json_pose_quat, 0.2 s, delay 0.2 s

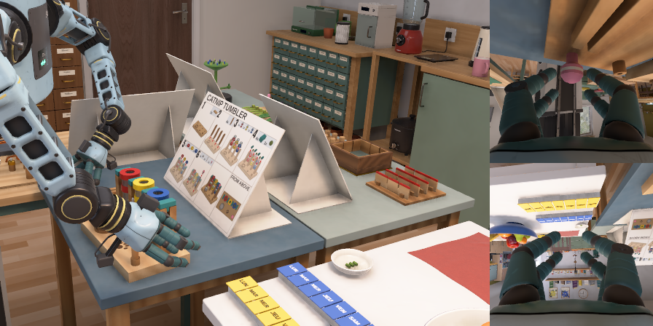R 401 -401 171, 76 26 -60, -30 95 3, 29, tips 18 -23 131, 19 23 131, -19 23 131, -19 -23 131. L 132 148 55, -53 -47 -71, 67 -74 0, 42, tips 19 29 131, 19 -29 131, -19 -29 131, -19 29 131. Base. Camera 361 -1252 661, 16 92 -36, 99 -16 4
{"right": {"position": [0.401, -0.401, 0.171], "rotation": [0.441, -0.126, 0.885, 0.082], "gripper": 0.029, "thumb": [0.018, -0.023, 0.131], "index": [0.019, 0.023, 0.131], "middle": [-0.019, 0.023, 0.131], "ring": [-0.019, -0.023, 0.131]}, "left": {"position": [0.132, 0.148, 0.055], "rotation": [0.137, 0.861, 0.334, -0.358], "gripper": 0.042, "thumb": [0.019, 0.029, 0.131], "index": [0.019, -0.029, 0.131], "middle": [-0.019, -0.029, 0.131], "ring": [-0.019, 0.029, 0.131]}, "base": [0.000, 0.000, 0.000]}

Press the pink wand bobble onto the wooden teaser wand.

{"right": {"position": [0.400, -0.400, 0.170], "gripper": 0.030, "middle": [-0.019, 0.022, 0.131], "ring": [-0.019, -0.022, 0.131]}, "left": {"position": [0.131, 0.147, 0.054], "rotation": [0.138, 0.862, 0.334, -0.357], "gripper": 0.023, "thumb": [0.019, 0.017, 0.131], "index": [0.019, -0.017, 0.131], "middle": [-0.019, -0.017, 0.131], "ring": [-0.019, 0.018, 0.131]}}
